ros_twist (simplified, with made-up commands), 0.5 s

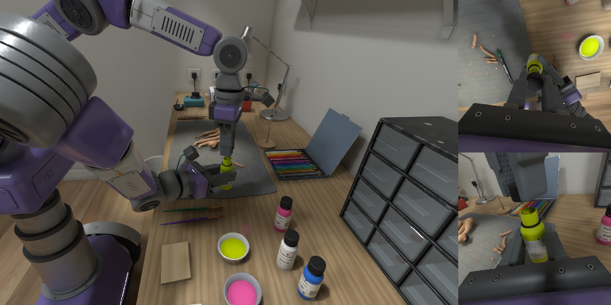R 557 -78 106, 87 47 -17, 47 -88 0, 34. L 556 -78 184, 0 0 -100, -36 -93 0, 27. Camera 471 -567 464, 16 85 -51, 99 -16 4

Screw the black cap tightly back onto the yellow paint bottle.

right_twist: {linear: {x: 0.000, y: 0.000, z: 0.000}, angular: {x: 0.00, y: 0.00, z: 0.00}}
right_gripper: {position: 0.001}
left_twist: {linear: {x: 0.000, y: 0.000, z: 0.000}, angular: {x: 0.00, y: 0.00, z: 0.00}}
left_gripper: {position: 0.000}
